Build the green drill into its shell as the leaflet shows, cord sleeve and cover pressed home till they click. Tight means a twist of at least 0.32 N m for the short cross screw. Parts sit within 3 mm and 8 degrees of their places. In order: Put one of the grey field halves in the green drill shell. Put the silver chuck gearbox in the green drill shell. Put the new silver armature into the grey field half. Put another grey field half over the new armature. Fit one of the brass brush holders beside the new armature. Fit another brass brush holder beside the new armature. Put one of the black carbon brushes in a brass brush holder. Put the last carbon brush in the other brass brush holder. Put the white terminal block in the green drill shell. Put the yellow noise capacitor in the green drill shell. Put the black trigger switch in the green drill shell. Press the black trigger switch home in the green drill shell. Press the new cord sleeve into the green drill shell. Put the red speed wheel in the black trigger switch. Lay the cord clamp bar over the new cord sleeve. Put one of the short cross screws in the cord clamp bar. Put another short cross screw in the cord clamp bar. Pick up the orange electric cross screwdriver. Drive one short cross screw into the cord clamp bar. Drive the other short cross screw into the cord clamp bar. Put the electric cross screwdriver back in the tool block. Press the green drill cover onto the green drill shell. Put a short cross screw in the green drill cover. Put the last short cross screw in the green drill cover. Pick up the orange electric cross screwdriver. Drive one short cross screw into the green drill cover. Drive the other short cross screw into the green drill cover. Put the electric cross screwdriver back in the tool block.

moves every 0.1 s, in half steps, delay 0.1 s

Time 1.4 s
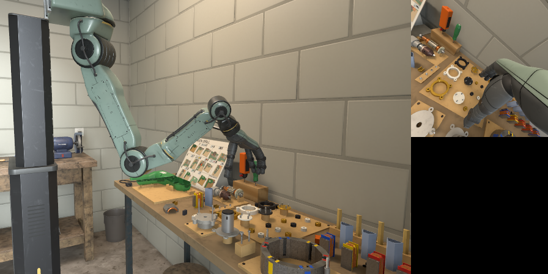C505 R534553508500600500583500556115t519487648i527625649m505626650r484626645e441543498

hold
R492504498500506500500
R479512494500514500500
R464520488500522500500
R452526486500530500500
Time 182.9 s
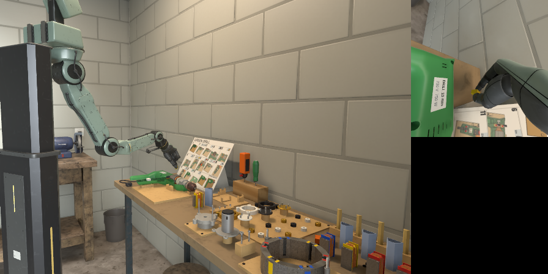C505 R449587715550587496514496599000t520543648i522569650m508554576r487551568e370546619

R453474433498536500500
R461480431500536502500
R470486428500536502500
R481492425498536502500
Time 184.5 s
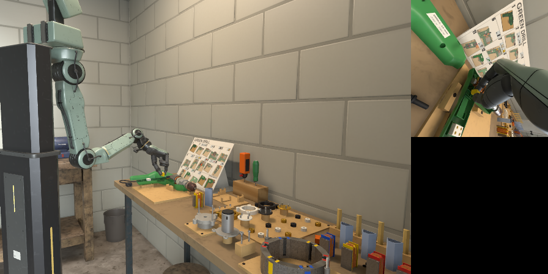C505 R438586656525588461587497549000t520543648i522569650m508554576r487551568e350556593

hold
hold
hold
hold
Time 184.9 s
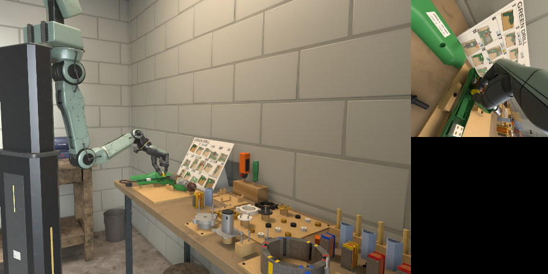C505 R438587656525588460587497549000t521543648i522569650m508554576r487551568e350556593

R500502498506502499500
R501502496513506499500
R501504496517508497500
R501504496521510496500
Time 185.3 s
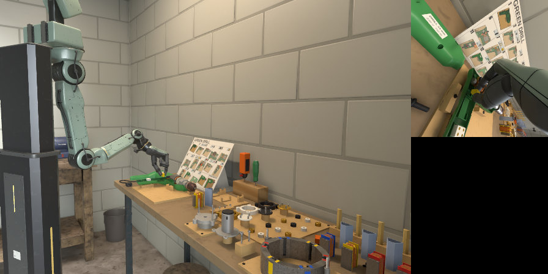C505 R439587656525590465589493546000t521543648i522569650m508554576r487551568e349557592

R499504494519510496500
R499504496515506497500
R498508498
R500508500502502498500
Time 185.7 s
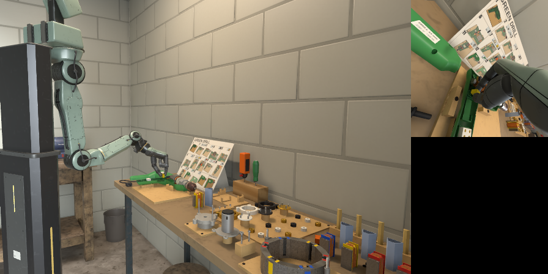C505 R438588655525594476591486539000t521543648i522569650m508554576r487551568e346557588

R502506502
R500506500
R498504498
R499502496
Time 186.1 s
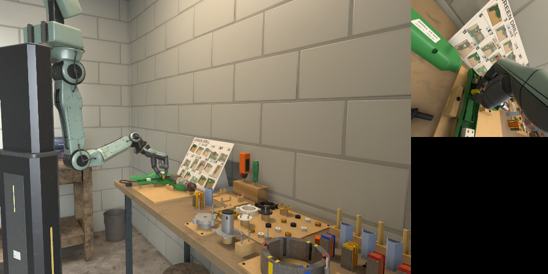C505 R438590655526594476591485538000t521543648i522569650m508554576r487551568e346557587

R499500494
R499500496498500502500
R500502500489500504500
R501504506478500506500
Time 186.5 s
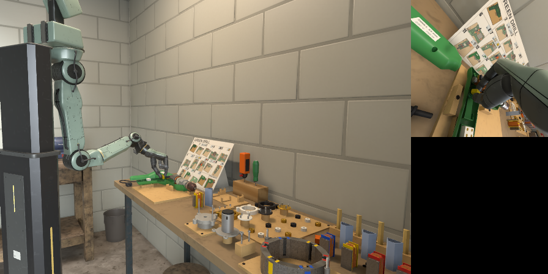C505 R438590654525593474591486539000t521543648i522569650m508554576r487551568e346557587

R500506510474500507500
R500506510474500507500
R501504506485500503500
R499502504496500501500
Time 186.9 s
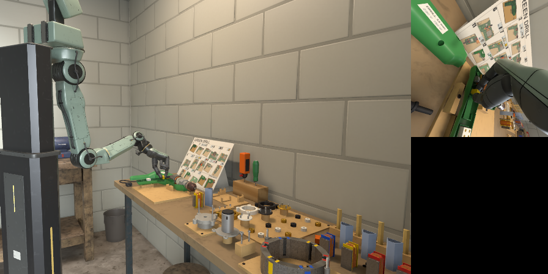C505 R439591656521588458591497540000t521543648i522569650m508554576r487551568e351556594

hold
hold
hold
Rt500505499i500494498
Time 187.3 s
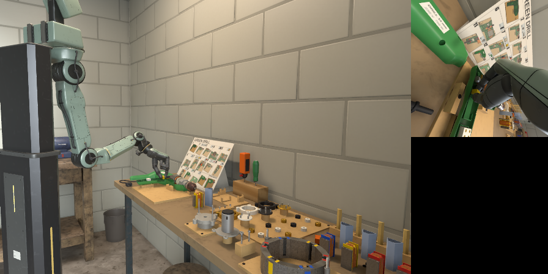C505 R439591656521588458591498540000t521543648i522569650m508554576r487551568e352556595

Rt501500500i500501500
Rt500499500
hold
Rt500499500i500500499
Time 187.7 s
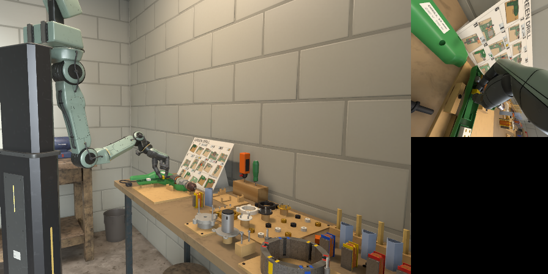C505 R439591656521588458591498540002t521542648i522571650m508554576r487551568e352556595

Ri500501500
Rt500495500i499505500m500500501r500500501
Rt499494500i499506500m500500502r500498505
Ri499505500m500499508r500499506
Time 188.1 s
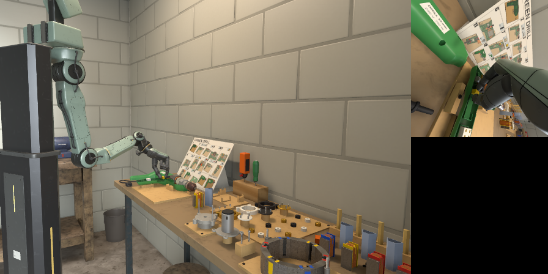C505 R439591656521588458591498540006t521539648i522574650m508554576r487551568e352556595

Rm500499505r500499506
Rm500499508r500499506
Rm500500506r500499505
Rm499500506r500499504
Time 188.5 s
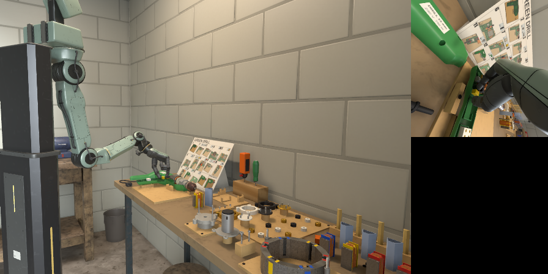C505 R439591656521588458591498540011t520535648i521578650m508552585r487549577e352556595

hold
Rm500500502
Rm500500501
hold
R500492500
R500478500
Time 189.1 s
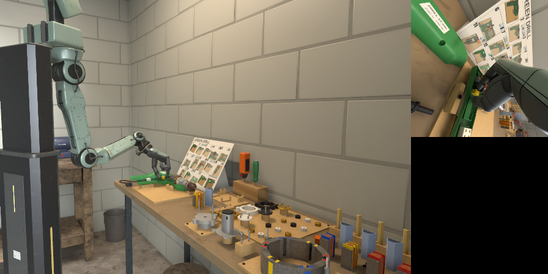C505 R439591656521588458591498540011t520535648i521578650m508552589r487548579e352556595

R501468486500496500500t500495500i499504500
R503464464500490500500t500491500i499508500
R506468440500484500500t500491500i499509500
R507474418500480500500i499506500
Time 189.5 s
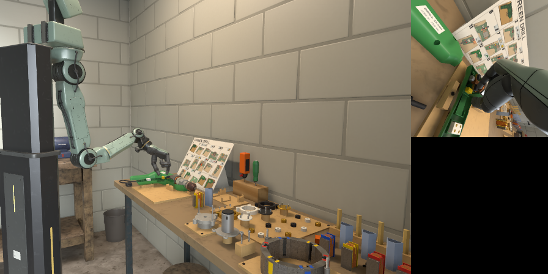C505 R439585652523588459590498544017t520531648i520581650m508552589r487548579e351556593

R506480422500482500500
R505486446498486500500
R504494470498492500500
hold
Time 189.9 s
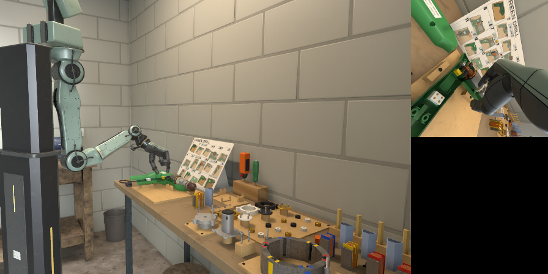C505 R441580637528588462583497555025t520525648i520587650m508552589r487548579e343557583

hold
R500500500
hold
hold
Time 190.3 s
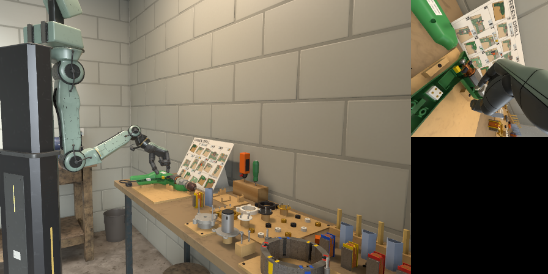C505 R441580636528588462583498556025t520525648i520587650m508552589r487548579e343557582

R500500502
B500500503
B500500508
B500500516
B500500523
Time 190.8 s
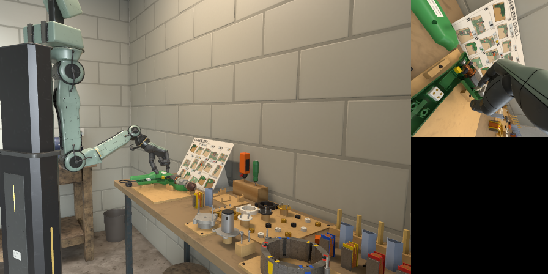C505 R440580637529588462582498557025t520525648i520587650m508552589r487548579e342557582

R498498502 B500500529
B500500534
B500500540
B500500545
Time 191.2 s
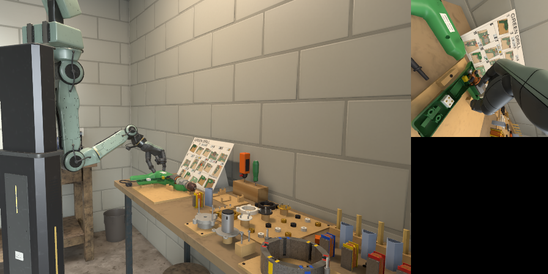C505 R433580646532588465577498564025t520525648i520587650m508552589r487548579e341557583

B500500550
B500500554
B500500557
B500500560
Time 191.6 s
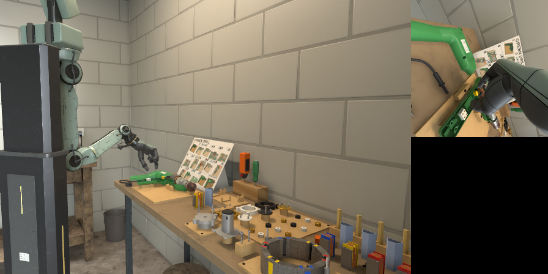C505 R420580660537588470566498575025t520525648i520587650m508552589r487548579e338557584

R500500500500498500500 B500500563
B500500565
R498500500 B500500566
B500500567
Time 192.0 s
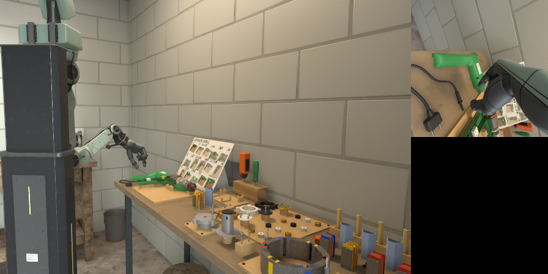C505 R399580675542588478550498587025t520525648i520587650m508552589r487548579e334557585

B500500568
B500500568
B500500566
B500500564
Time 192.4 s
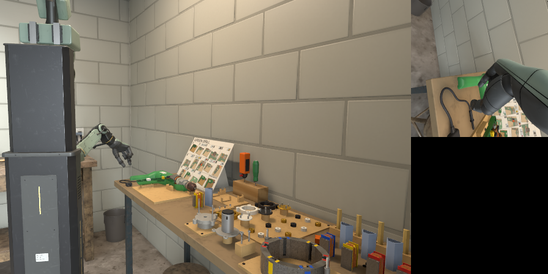C505 R374580687546588487531498595025t520525648i520587650m508552589r487548579e329557584

B500500562
B500500559
B500500555
B500500551
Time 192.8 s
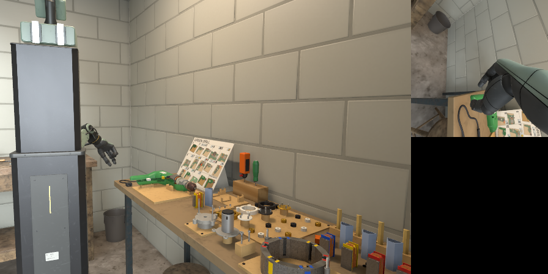C505 R350580692547588496512498599025t520525648i520587650m508552589r487548579e325557583

B500500546
R502500500 B500500542
B500500537
B500500531
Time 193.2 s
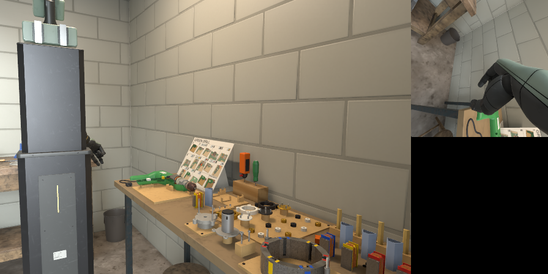C505 R331580694547588503497498600025t520525648i520587650m508552589r487548579e322557582

B500500525
B500500518
R502500500 B500500512
R502500500500502500500 B500500506
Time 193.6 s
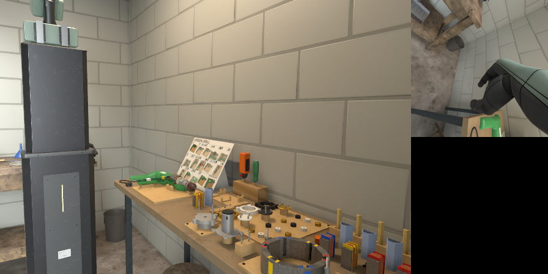C505 R320580693547588507489498599025t520525648i520587650m508552589r487548579e321557581

B498500501
B494500499
B489500499
B485500500
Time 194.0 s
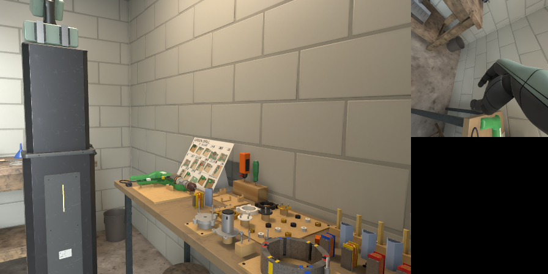C505 R320580692547588507489498599025t520525648i520587650m508552589r487548579e321557580

B480500500
B474500500
B470500500
B466500499
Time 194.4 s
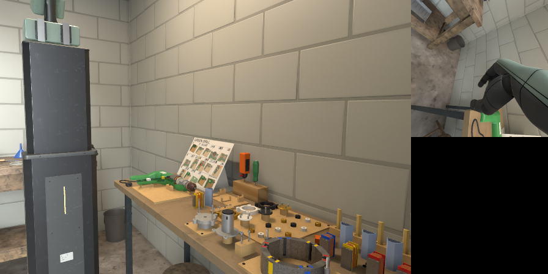C505 R325580685547588507489498599025t520525648i520587650m508552589r487548579e326557573

B462500499
B457500500
B454500500
B451500499
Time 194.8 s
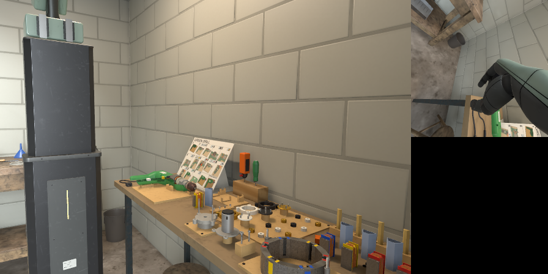C505 R335580671547588507489498599025t520525648i520587650m508552589r487548579e336557560

B447500499
B444500499
B442500500
B440500500
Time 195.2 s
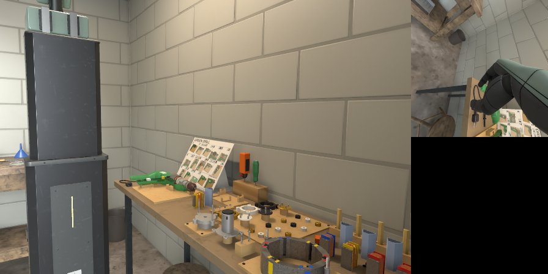C505 R349580652547588507489498599025t520525648i520587650m508552589r487548579e350557541

B438500499
B436500499
B436500499
B435500499
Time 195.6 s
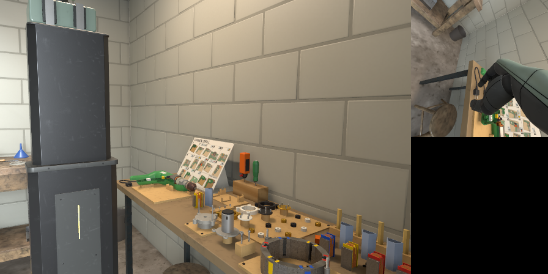C505 R365580630547588507490498599025t520525648i520587650m508552589r487548579e366557518

B435500499
B435500500
B436500500
B437500499
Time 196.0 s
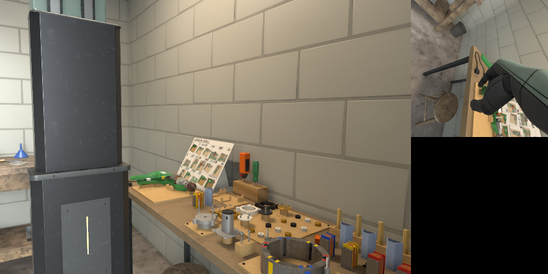C505 R382580606547588507490498599025t520525648i520587650m508552589r487548579e382557494

B438500499
B439500499
B441500499
B444500499
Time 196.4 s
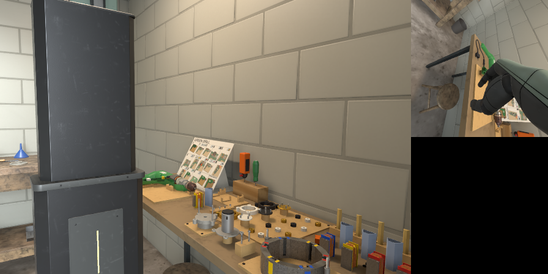C505 R398580584547588507490498599025t520525648i520587650m508552589r487548579e398557472

B447500500
B450500500
B453500500
B457500499
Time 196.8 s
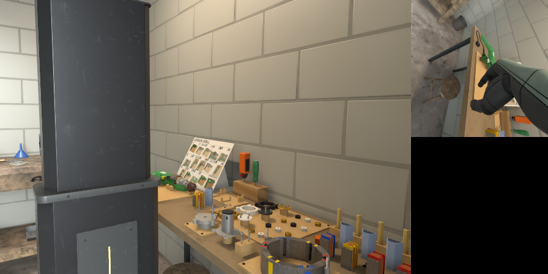C505 R412580564547588507490498599025t520525648i520587650m508552589r487548579e412557452

B460500499
B464500499
B469500500
B474500500
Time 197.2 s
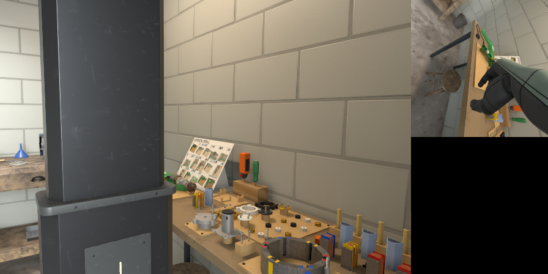C505 R423580549547588507490498599025t520525648i520587650m508552589r487548579e423557437

B479500500
B483500500
B488500500
B493500500
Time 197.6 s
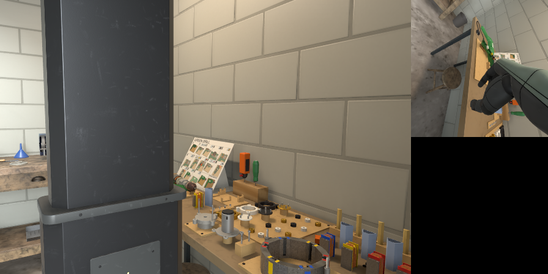C505 R428580541547588507490498599025t520525648i520587650m508552589r487548579e428557429

hold
hold
R515500497500502502500
R537496487499506504500
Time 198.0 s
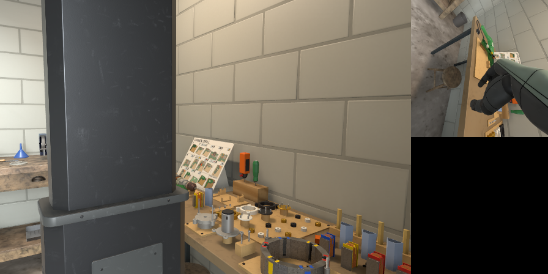C505 R429580540547588507490498600025t520525648i520587650m508552589r487548579e429557428

R568492475501510506500
R590490468500514508500
R601488466500516508500
R603488466500516508500
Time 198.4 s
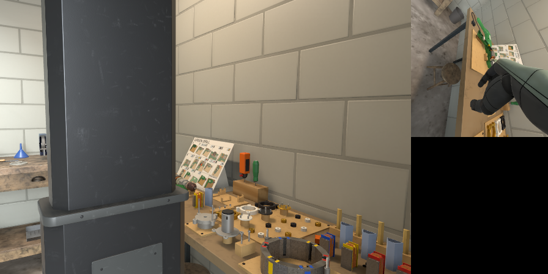C505 R443578535543590503497497600025t520525648i520587650m508552589r487548579e430557423

R603490466500516508500
R601490466501516506500
R601490466501516506500
R601490468501516506500
